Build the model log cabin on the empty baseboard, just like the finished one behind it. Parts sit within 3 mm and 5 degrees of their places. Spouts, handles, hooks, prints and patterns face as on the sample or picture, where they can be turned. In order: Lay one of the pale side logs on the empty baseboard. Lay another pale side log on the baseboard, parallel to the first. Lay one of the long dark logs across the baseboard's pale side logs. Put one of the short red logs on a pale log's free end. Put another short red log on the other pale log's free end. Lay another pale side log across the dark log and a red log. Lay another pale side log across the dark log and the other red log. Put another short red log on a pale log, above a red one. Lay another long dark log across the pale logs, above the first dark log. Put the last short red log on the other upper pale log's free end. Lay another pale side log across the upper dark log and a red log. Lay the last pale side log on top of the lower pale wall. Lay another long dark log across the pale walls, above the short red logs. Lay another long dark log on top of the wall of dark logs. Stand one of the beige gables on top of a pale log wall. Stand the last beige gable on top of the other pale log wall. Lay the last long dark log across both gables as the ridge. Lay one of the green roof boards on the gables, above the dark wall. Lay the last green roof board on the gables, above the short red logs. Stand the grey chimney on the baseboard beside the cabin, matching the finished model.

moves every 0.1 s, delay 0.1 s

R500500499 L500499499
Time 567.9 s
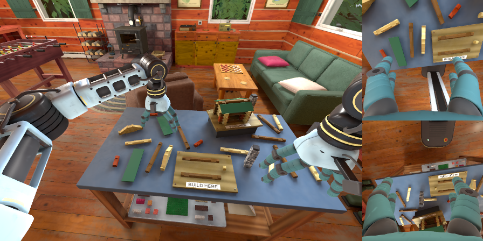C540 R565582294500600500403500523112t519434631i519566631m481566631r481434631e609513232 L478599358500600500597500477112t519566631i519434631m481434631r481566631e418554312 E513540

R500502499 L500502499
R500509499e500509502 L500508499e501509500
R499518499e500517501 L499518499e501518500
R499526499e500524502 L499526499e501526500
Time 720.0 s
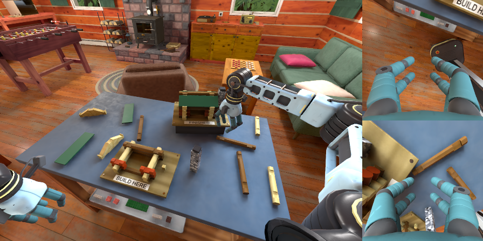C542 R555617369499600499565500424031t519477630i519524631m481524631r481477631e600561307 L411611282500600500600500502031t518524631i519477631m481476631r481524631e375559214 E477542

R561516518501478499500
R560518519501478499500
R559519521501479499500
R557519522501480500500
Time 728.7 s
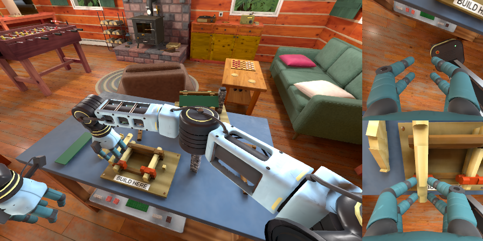C542 R436621332500600500596500473016t519483630i519515631m481516630r481484631e510565311 L412611282500600500600500502031t518524631i519477631m481476631r481524631e375559215 E477542

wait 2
R502503499
R503509499500501500500
R503513499
R502514499500501501500
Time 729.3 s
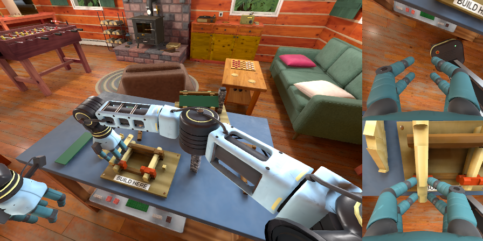C542 R436624332500600500596500472016t519483630i519515631m481516630r481484631e510566311 L412611282500600500600500502031t518524631i519477631m481476631r481524631e375559215 E477542

R502512500
R502510500
R502507499
R501505499
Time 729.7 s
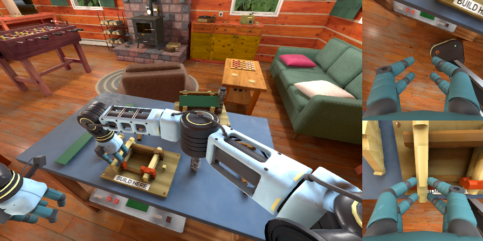C542 R437628332499600500596501472016t519483630i519515631m481516630r481484631e511568311 L412611282500600500600500502031t518524631i519477631m481476631r481524631e375559215 E477542

R501503499
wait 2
Rt500508497i500489496m500488495r500513494
R502501500t500503499i500495498m500495498r500506498
Rt500499500i500501500m500501500r500499500
Rt500497500i500503500m500503500r500497500
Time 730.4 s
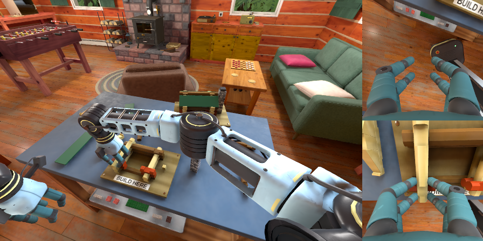C542 R436629332499600500596501472018t519482630i519516631m481517631r481483630e511568311 L412611282500600500600500502031t518524631i519477631m481476631r481524631e375559215 E477542

R502499499t500495500i500504500m500504500r500495500
R501496499i500504500m500504500
R501487499t500498500i500504500m500504500
R502478499t500499500i500504500r500498500
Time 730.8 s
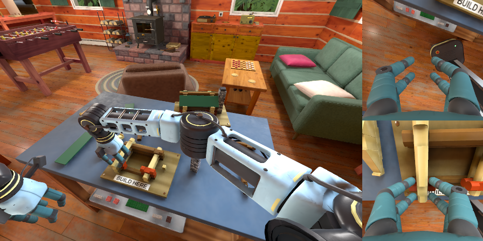C542 R436628332499600500596501472026t519478630i519521631m481521631r481478631e511568311 L412611282500600500600500502031t518524631i519477631m481476631r481524631e375559214 E477542

R506468501m500502500
R513462504t500499500
R530468512
R547479520m500501500r500499500
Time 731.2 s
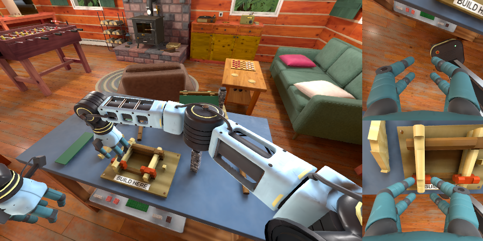C542 R441616334499600501596501472030t519477630i519523631m481523631r481477631e516563316 L412611282500600500600500502031t518524631i519477631m481476631r481524631e376559215 E477542

R558491525
R562497526
R563501524499500499500
R563503523
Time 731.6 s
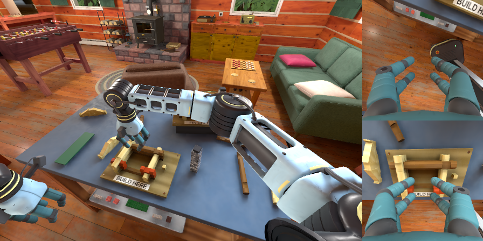C542 R461614343499600501596502472030t519477630i519523631m481523631r481477631e536563324 L412611282500600500600500502031t518524631i519477631m481476631r481524631e375559214 E477542

R564504520
R565505517
R566505513
R567505509
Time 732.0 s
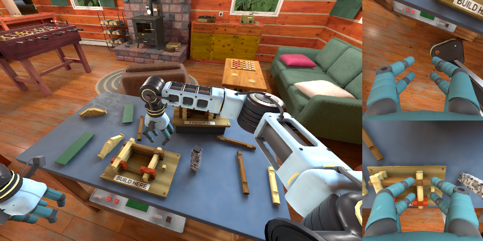C542 R483615349499600500596501472030t519477630i519523631m481524631r481477631e557564326 L412611282500600500600500502031t518524631i519477631m481476631r481524631e375559214 E477542

R567505505
R567505502
R567504499
R567505496
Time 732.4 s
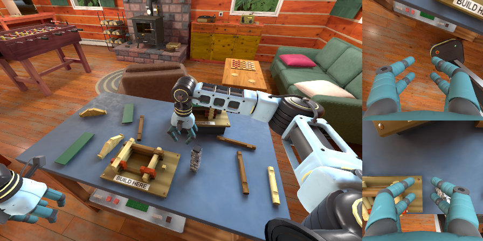C542 R507617351499600501596501471030t519477630i519523631m481524631r481477631e578564321 L411611282500600500600500502031t518524631i519477631m481476631r481524631e375559214 E477542

R567505493
R567505490
R566505487
R565505484
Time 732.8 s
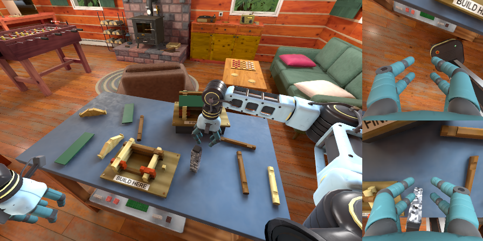C542 R530618348499600500596501471030t519477630i519523631m481524631r481477631e597563309 L411611282500600500600500502031t518524631i519477631m481476631r481524631e375559214 E477542

R564505480
R563504477
R561504473
R559504470
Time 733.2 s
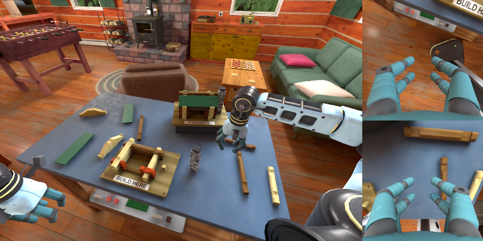C542 R553620341499600501596501471030t519477630i519523631m481524631r481477631e612559291 L411611282500600500600500502031t518524631i519477631m481476631r481524631e375559215 E477542

R557504467
R556505464e519487439
R554505463e513487438
R552507462e507487439
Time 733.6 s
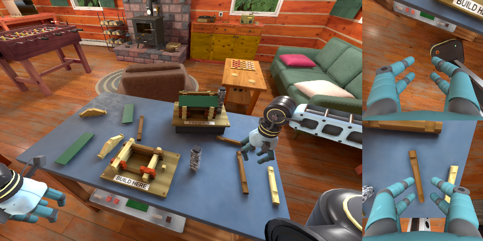C542 R573622329499600501596501471030t519477630i519523631m481524631r481477631e620553269 L411611282500600500600500502031t518524631i519477631m481476631r481524631e375559215 E477542

R548510464499500499500e502486446
R542513469e498488457
R528518480e498493476
R515521490e499498493
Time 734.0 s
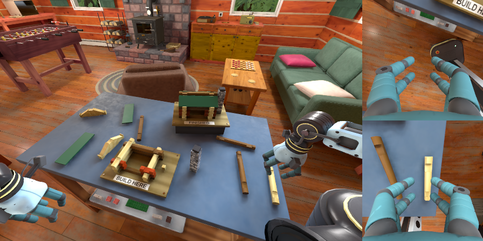C542 R588627318499600500596501471030t519477630i519523631m481524631r481477631e620549252 L411611282500600500600500502031t518524631i519477631m481476631r481524631e375559215 E477542

R505516496
hold
hold
hold
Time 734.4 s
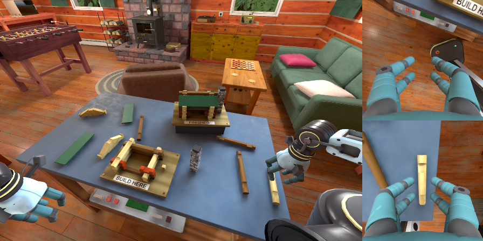C542 R590631317500600500596500471030t519477630i519523631m481524631r481477631e620548252 L411611282500600500600500502031t518524631i519477631m481476631r481524631e375559215 E477542

hold
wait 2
R499499499
R498499499
hold
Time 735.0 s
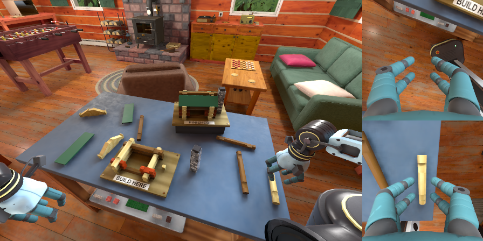C542 R589631317500600500596500471030t519477630i519523631m481524631r481477631e620548252 L411611282500600500600500502031t518524631i519477631m481476631r481524631e375559215 E477542

hold
hold
R501509498
R501519498
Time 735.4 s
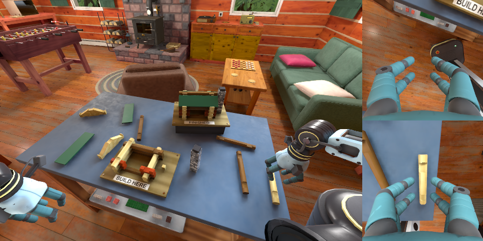C542 R589631317500600500596500471030t519477630i519523631m481524631r481477631e620548253 L411611282500600500600500502031t518524631i519477631m481476631r481524631e375559215 E477542

R500524498
R500522499
R500517499
R500513499
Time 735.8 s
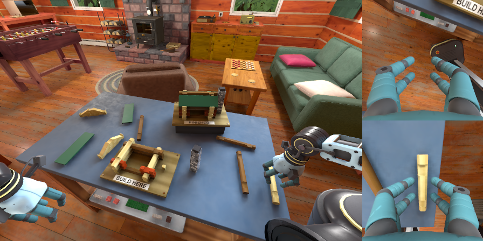C542 R589639317500600499596500471030t519477630i519523631m481524631r481477631e620549257 L411611282500600500600500502031t518524631i519477631m481476631r481524631e375559215 E477542

hold
R500503499
hold
hold
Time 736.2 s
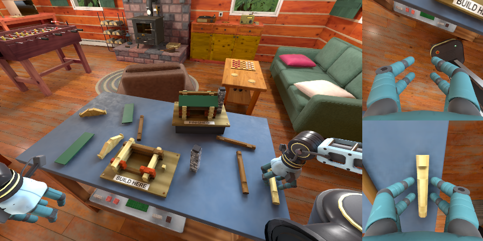C542 R589642317500600500596500471030t519477630i519523631m481524631r481477631e620549258 L411611282500600500600500502031t518524631i519477631m481476631r481524631e375559215 E477542

R500499499
Rt500504500i500496500m500496500r500504500
R500500499
Ri500496500m500496500
Rt500503500i500496500m500496500r500504500
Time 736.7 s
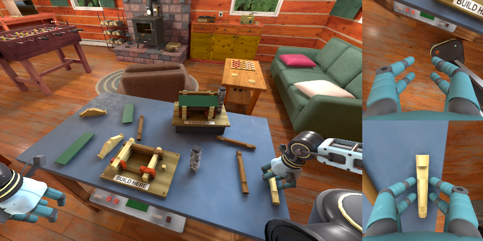C542 R589642317500600500596500471023t519481630i519520631m481520631r481480631e620549258 L411611282500600500600500502031t518524631i519477631m481476631r481524631e375559215 E477542

Rt500503500i500496500m500496500r500504500
R500500499t500503500i500496500m500496500
Rt500499500i500501500m500496500r500504500
R500499499t500501500i500496499m500496499r500503499
R500497499t500506498i500490496m500491496r500509496
R498491500t500510497i500484494m500485494r500515494
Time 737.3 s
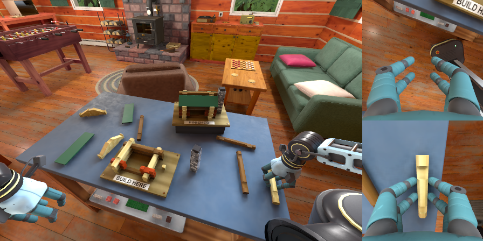C542 R589642317500600500596500471019t519482631i519517631m481517631r481482631e620549258 L411611282500600500600500502031t518524631i519477631m481476631r481524631e375559215 E477542

R493484500i500485494m500485494r500516494
R482479501e501503498
R470475503
R459472504r500514494
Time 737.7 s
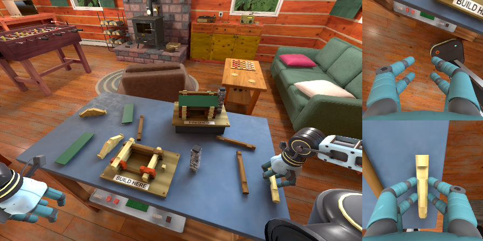C542 R585636317500600500596500471016t519484630i519516630m481516630r481484630e620550257 L411611282500600500600500502031t518524631i519477631m481476631r481524631e375559215 E477542

R451470506
R449468506
R448467507
R449465507
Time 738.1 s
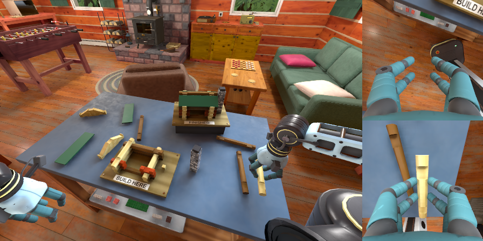C542 R568625320500600500596500471016t519484630i519516630m481516630r481484630e620553268 L411611282500600500600500502031t518524631i519477631m481476631r481524631e375559215 E477542

R449464507
R449465508
R449467508
R446470509
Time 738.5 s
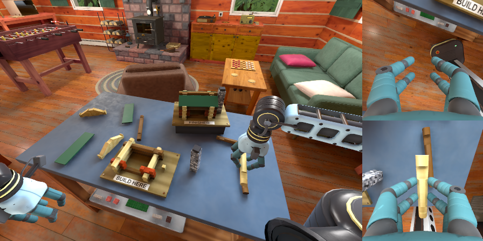C542 R550612323500600500596500471016t519484630i519516630m481516630r481484630e614557286 L411611282500600500600500502031t518524631i519477631m481476631r481524631e375559215 E477542

R444474509e464506559
R442479509e458503557
R441484508e454501552
R440489508501499500500e447501548
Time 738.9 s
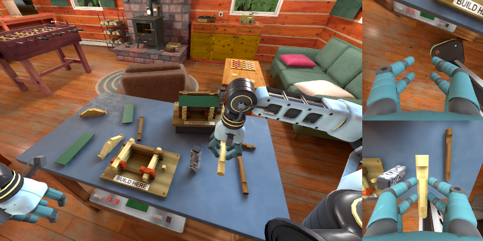C542 R530604326501600499596499471016t519484630i519516630m481516630r481484630e600559307 L411612282500600500600500502031t518524631i519477631m481476631r481524631e375560215 E477542

R439494509e444501542
R439500509
R440507509
R443517508
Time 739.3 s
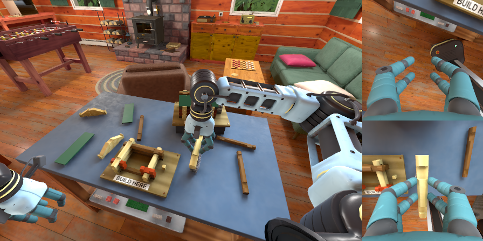C542 R508602330501600500596499472016t519484630i519516630m481516630r481484630e579559321 L411611282500600500600500502031t518524631i519477631m481476631r481524631e375559215 E477542

R445524508
R446528508
R446528509501499502500
R449526508
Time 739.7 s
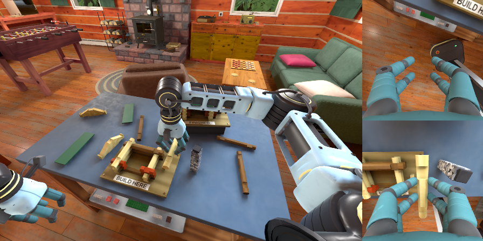C542 R488610333501600499596498472016t519484630i519516630m481516630r481484630e560563326 L411611282500600500600500502031t518524631i519477631m481476631r481524631e375559214 E477542

R455524507
R467521505501500501500
R479519504
R491513502
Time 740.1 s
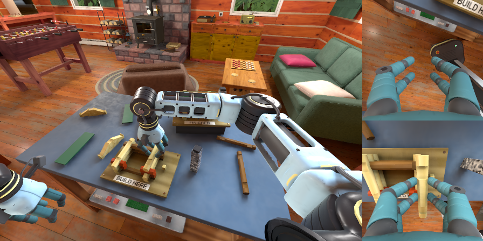C542 R472618335501600500596499473016t519484630i519516630m481516630r481484630e547566325 L412611282500600500600500502031t518524631i519477631m481476631r481524631e375559214 E477542

hold
hold
hold
hold
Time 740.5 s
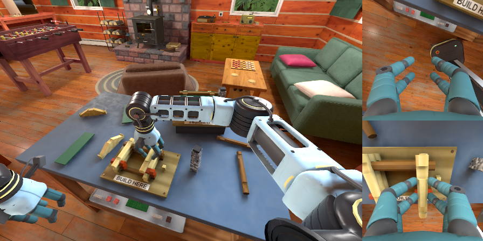C542 R470621335500600500596500473016t519484630i519516630m481516630r481484630e546566325 L412611282500600500600500502031t518524631i519477631m481476631r481524631e375559214 E477542

hold
hold
R502499500
Rt500509497r500514495
R502500500
R502500500
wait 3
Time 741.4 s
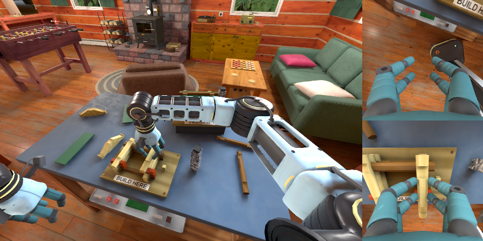C542 R471621336500600500596500473016t519484630i519516630m481516630r481484630e547567325 L412611282500600500600500502031t518524631i519477631m481476631r481524631e375559214 E477542

R501504499
R502510499500501501500
R502514499
R501514499
R501512499
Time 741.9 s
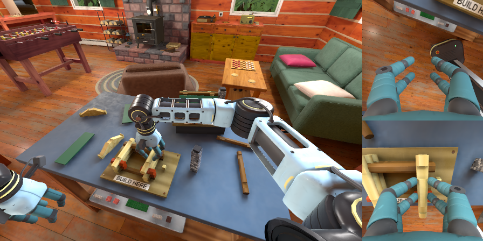C542 R471625336500600500596500472016t519484630i519516630m481516630r481484630e547568325 L412611282500600500600500502031t518524631i519477631m481476631r481524631e375559214 E477542

R501510499
R501508500
R501505500
R501503500
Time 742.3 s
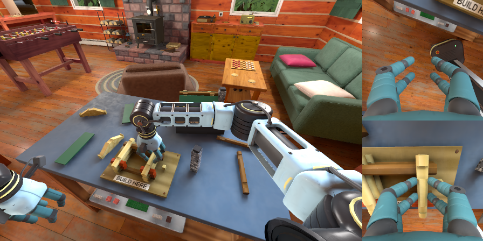C542 R471628336500600500596500472016t519484630i519516630m481516630r481484630e547570325 L412611282500600500600500502031t518524631i519477631m481476631r481524631e375559214 E477542

R501501499
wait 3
Rt500507497i500489496m500489496r500511496
R501501499t500502499i500496499m500496499r500504499
Rt500499500i500501500m500501500r500499500
Rt500497500i500503500m500503500r500497500
R501499500t500495500i500505500m500505500r500495500
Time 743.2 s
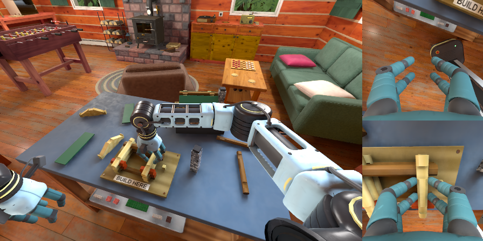C542 R471629336500600500596501472019t519482630i519517631m481517631r481482631e547570325 L412611282500600500600500502031t518524631i519477631m481476631r481524631e375559214 E477542

R502496500t500496500
R504489501
R510484503i500502500m500502500r500498500
R522484508t500499500i500502500m500502500
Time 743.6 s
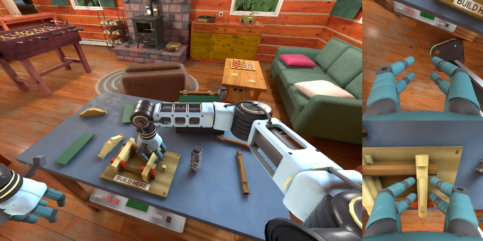C542 R472627336500600500596500472027t519478630i519521631m481521631r481478631e548569325 L412611282500600500600500502031t518524631i519477631m481476631r481524631e375559214 E477542

R535487514
R546493522499499500500r500499500
R552497528499498499500
R554501530500497499500
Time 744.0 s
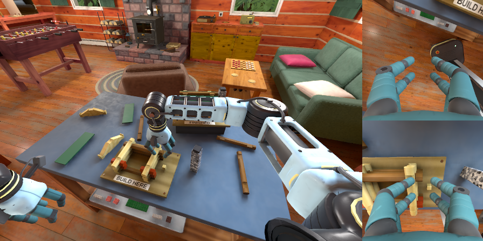C542 R484623342499600500596501473029t519477630i519523631m481523631r481477631e561567325 L412611282500600500600500502031t518524631i519477631m481476631r481524631e375559214 E477542

R555504528500497499500t500499500
R557506520500497500500
R560508511500497500500
R561509500500496500500
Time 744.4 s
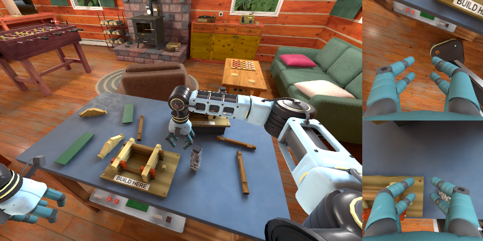C542 R504625351499600500597500476030t519477630i519523631m481523631r481477631e577567321 L412611282500600500600500502031t518524631i519477631m481476631r481524631e375559214 E477542

R561510492500496499500
R559510485500497499500
R558509480500497499500
R557507475
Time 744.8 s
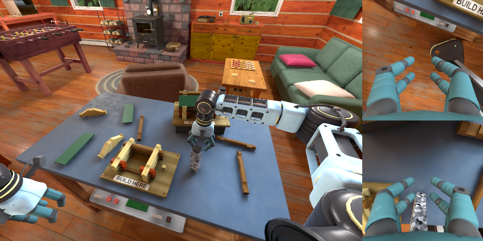C542 R525628349499600500598501481031t519476630i519523631m481523631r481477631e595565311 L411611282500600500600500502031t518524631i519477631m481476631r481524631e375559214 E477542

R555505471500497499500
R554504468
R552503467499498500500
R549500469499498500500
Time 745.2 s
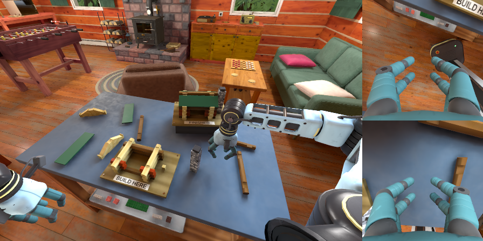C542 R545630339500600501599500484031t519476630i519523631m481523631r481477631e610561294 L411611282500600500600500502031t518524631i519477631m481476631r481524631e375559215 E477542

R544498473
R535499480
R525501487
R514502494
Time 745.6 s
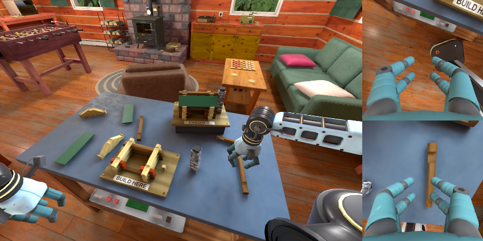C542 R560630330499600500599501485031t519476630i519523631m481523631r481477631e617555281 L411611282500600500600500502031t518524631i519477631m481476631r481524631e375559215 E477542

R506501497
hold
hold
hold
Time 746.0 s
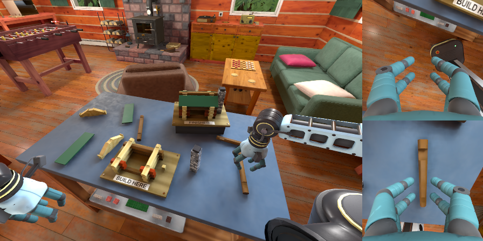C542 R563631329500600500599500485031t519476630i519523631m481523631r481477631e617555279 L411611282500600500600500502031t518524631i519477631m481476631r481524631e375559215 E477542

hold
hold
R499499499
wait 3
R501509499
R502519499
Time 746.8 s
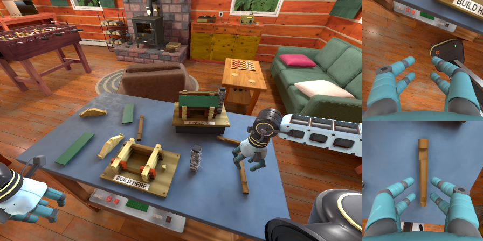C542 R562631329500600500599500485031t519476630i519523631m481523631r481477631e617555280 L411611282500600500600500502031t518524631i519477631m481476631r481524631e375559215 E477542

R502524499
R501522499
R501518499
R500512499
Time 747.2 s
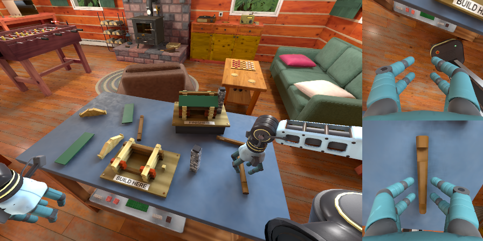C542 R563639329500600500599500485031t519476630i519523631m481523631r481477631e616556282 L411611282500600500600500502031t518524631i519477631m481476631r481524631e375559215 E477542

R500507499
hold
R500500499
hold
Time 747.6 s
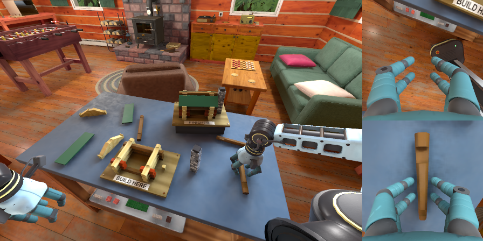C542 R563642329500600500599500485031t519476630i519523631m481523631r481477631e616557282 L411611282500600500600500502031t518524631i519477631m481476631r481524631e375559215 E477542

hold
R500500499t500504500i500496500m500496500r500504500
hold
R500501499m500496500r500504500
Rt500504500i500496500m500496500r500504500
Ri500496500m500496500r500504500
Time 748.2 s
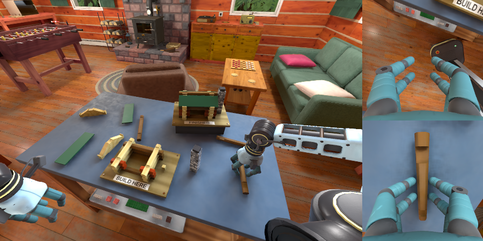C542 R563642329500600500599500485023t519480630i519520631m481519631r481480631e616557282 L411611282500600500600500502031t518524631i519477631m481476631r481524631e375559215 E477542

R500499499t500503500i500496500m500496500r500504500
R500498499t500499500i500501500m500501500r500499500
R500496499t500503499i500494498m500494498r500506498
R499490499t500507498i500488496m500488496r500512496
